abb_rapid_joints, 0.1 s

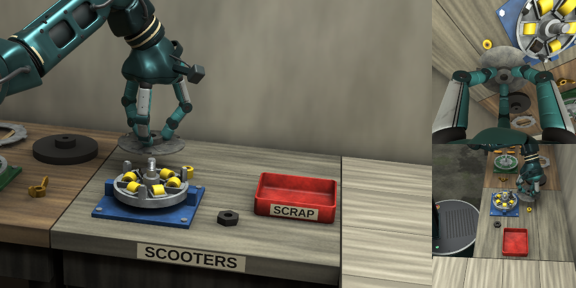R joints 43 40 77 -20 -82 -152, 458 -406 72, -1 1 -100, -26 96 1, 30, tips 0 -23 151, 20 12 151, -19 11 151. Torso joints 643. Base. Camera -639 -407 489, 93 -9 -37, -8 -100 5
MoveAbsJ [43.2,39.8,76.8,-19.9,-82.1,-152.0], vmax, fine, tool0;
g_MoveTo 29.5;
Set_thumb [0.0,-23.3,151.1];
Set_index [20.3,11.7,151.2];
Set_middle [-19.4,11.2,151.1];
Set_torso [643.3];
Set_base [0.0,0.0,0.0];

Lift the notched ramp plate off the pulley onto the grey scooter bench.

MoveAbsJ [40.0,43.9,61.1,-21.8,-71.1,-146.5], vmax, fine, tool0;
g_MoveTo 14.6;
Set_thumb [0.0,-4.8,142.0];
Set_index [-3.5,-2.4,136.9];
Set_middle [3.7,-2.3,137.1];
Set_base [-0.2,0.0,0.0];
